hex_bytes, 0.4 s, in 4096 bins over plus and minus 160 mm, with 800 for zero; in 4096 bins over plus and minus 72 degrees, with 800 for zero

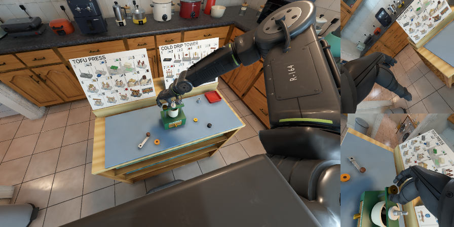R -30 489 402, 1 100 0, -95 1 31, 29, tips 13 18 104, 20 60 106, 5 60 105, -9 34 54, -18 33 48. L -546 279 45, 0 100 0, 29 0 -96, 81, tips 13 10 103, 18 -89 104, 3 -89 105, -11 -90 102, -24 -88 86. Base. Head -17 54. Camera 1464, 0 81 58, 100 0 0

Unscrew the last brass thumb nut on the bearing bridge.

80C80680A80280BA58A398008008008008008008008008008037FC80E7FD7FC80D8048027FE800800800000800800800800800800800800800800800800800800800800800800800800
